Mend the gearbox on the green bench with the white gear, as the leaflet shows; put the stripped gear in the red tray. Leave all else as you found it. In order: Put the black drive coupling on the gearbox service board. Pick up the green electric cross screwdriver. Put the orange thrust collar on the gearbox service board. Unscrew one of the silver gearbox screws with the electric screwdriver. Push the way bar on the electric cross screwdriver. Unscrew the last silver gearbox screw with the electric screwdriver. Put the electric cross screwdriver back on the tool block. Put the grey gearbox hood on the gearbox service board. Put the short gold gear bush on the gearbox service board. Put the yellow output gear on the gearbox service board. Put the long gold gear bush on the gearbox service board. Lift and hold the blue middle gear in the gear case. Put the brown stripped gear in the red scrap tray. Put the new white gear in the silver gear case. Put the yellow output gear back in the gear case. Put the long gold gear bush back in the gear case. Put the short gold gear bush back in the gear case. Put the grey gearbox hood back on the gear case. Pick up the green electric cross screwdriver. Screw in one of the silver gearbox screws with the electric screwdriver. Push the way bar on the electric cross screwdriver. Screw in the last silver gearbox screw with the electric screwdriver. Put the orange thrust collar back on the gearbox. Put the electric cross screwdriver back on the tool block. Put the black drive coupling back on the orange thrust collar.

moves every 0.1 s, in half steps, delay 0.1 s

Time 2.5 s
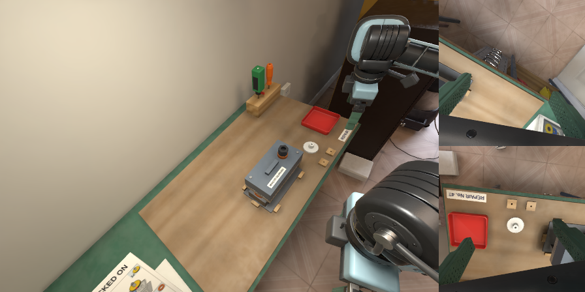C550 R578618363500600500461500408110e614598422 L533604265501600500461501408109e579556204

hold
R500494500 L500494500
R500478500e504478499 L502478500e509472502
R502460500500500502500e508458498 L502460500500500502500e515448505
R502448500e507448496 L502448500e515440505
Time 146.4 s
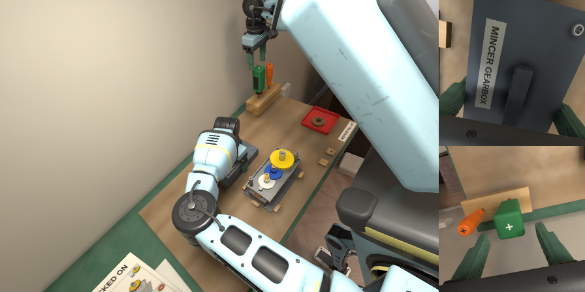C550 R518610441500600500432500426065e584573404 L485668359500600500426500567097e469601285

L500486500
L500472500
L500460500
L501454499
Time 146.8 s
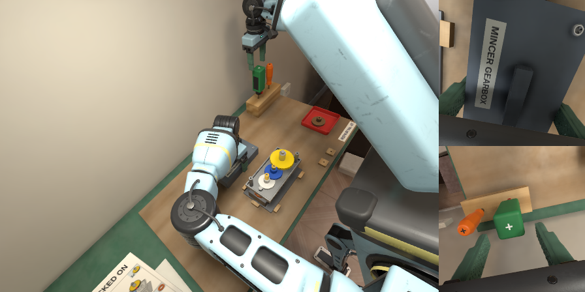C550 R518610441500600500432500426065e584573404 L485666359500600500426500567097e468600284

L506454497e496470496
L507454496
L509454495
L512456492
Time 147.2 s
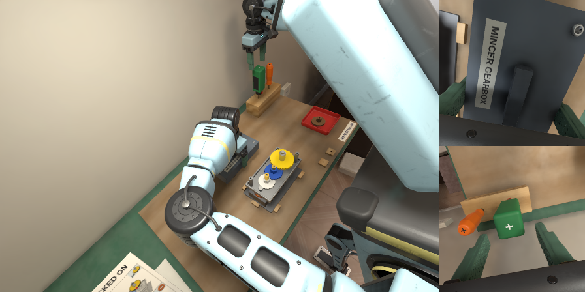C550 R518610441500600500432500426065e584573404 L486656359500600500426500567097e467594284

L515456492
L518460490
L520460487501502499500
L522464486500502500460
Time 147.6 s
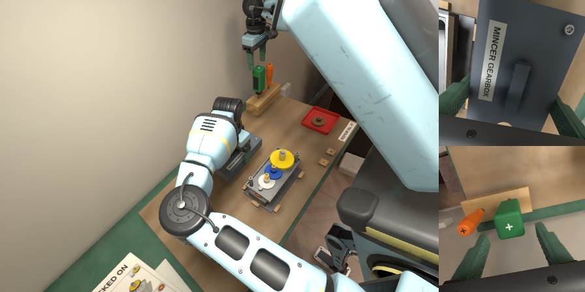C550 R518610441500600500432500426065e584573404 L489646357500600500426500567099e467590283

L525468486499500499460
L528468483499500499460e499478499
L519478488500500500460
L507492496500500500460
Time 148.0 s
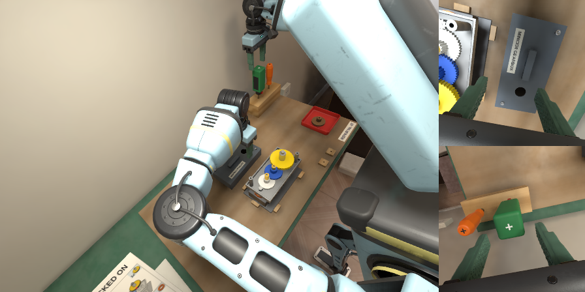C550 R518610441500600500432500426065e584573404 L494639354500600500427500568059e466586281

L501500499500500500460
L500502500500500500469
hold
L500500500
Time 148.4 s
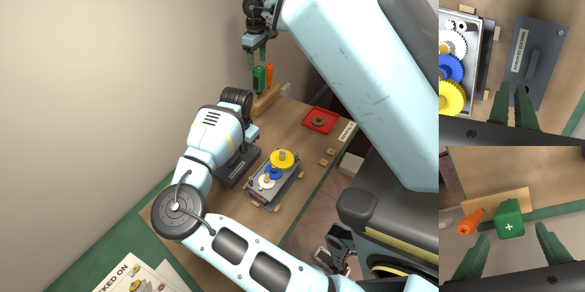C550 R518610441500600500432500426065e584573404 L495638353500600500427500568002e466585281

L499500499500500500540
L489500499500500500540
L473502500500498500540
L453510499500498500540
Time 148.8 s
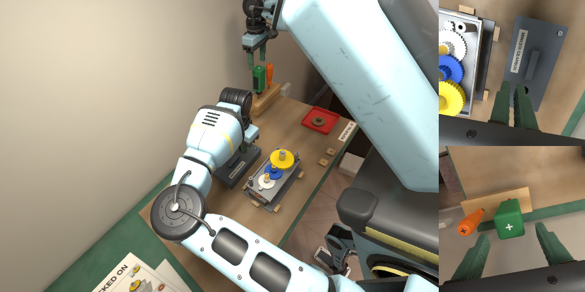C550 R518610441500600500432500426065e584573404 L494638353500600500427500568014e465585281

L442516498500498500540
L453520499500498500540
L473520500500498500540
L490512501499498501538
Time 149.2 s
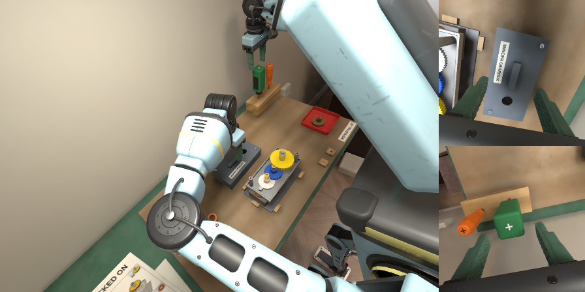C550 R518610441500600500432500426065e584573404 L484641353500600500425500566072e463587278

L497504500
hold
hold
L505512506
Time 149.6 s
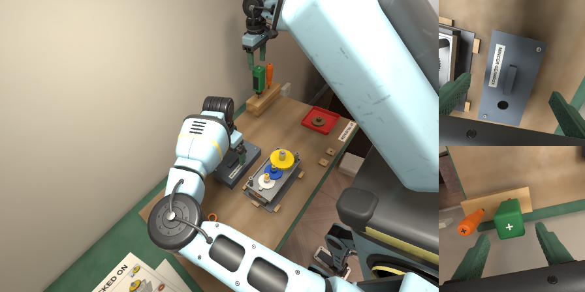C550 R518610441500600500432500426065e584573404 L482642353500600500425500566109e464588278

L511524512
L516534515
L516538518
L516542518501502499500
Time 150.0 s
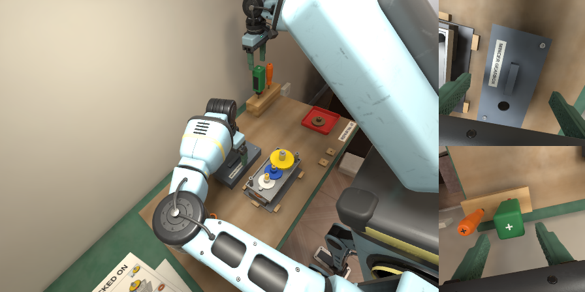C550 R518610441500600500432500426065e584573404 L484646354500600499425500566109e465590280

L515542516e511516515
L511544512
L507544507
L504546504
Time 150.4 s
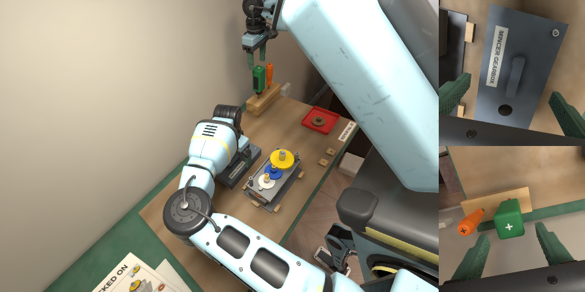C550 R518610441500600500432500426065e584573404 L487655358501600500425500567109e467594283

L500546503
L499540501
L500532500
L500518500
